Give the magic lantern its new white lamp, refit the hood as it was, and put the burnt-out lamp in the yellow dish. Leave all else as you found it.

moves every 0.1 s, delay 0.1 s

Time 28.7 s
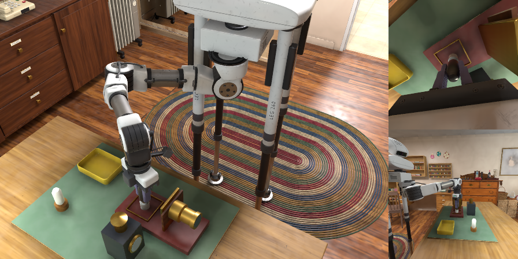C542 R461714415500600499581500441026e437671501

R500498500501441500500
R500498500501445500500
R500499500501465500500
R500499500501487500500
hold
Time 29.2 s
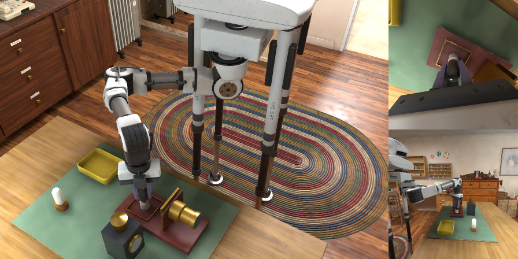C542 R461714415500600499599500513026e437674501

hold
R500499500501502500510
R500500500501507500509
R500500500501526500500
R500500500501545500500
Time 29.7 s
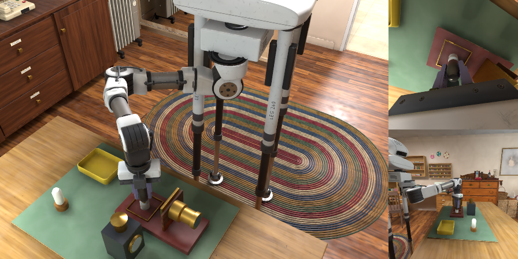C542 R461714415500600499600500496033e437673501

R500500500501554500500
R500500500500555501500
R500500500500555501500
R500500501500555500500
R500500500500555500500
